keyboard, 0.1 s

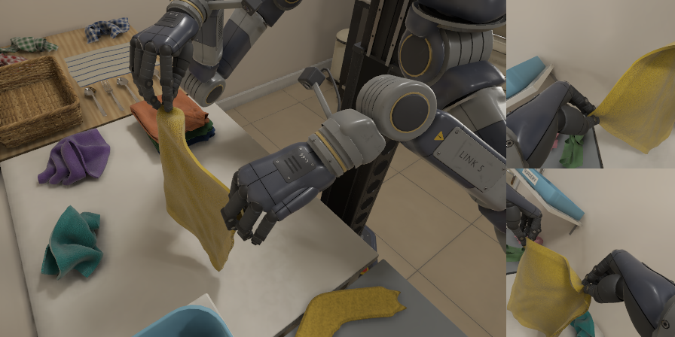R -139 294 439, -17 88 -44, -32 -48 -82, 0, tips 13 42 124, 22 50 126, 1 51 126, -12 47 122, -27 49 109. L -21 362 267, -42 91 -1, 78 36 52, 0, tips 17 -41 125, 22 -52 126, 6 -52 126, -13 -47 121, -28 -49 109. Base. Camera 1415, 0 71 70, 100 0 0

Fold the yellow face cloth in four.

R> f3 L> d1 r7 s2 k2 q1
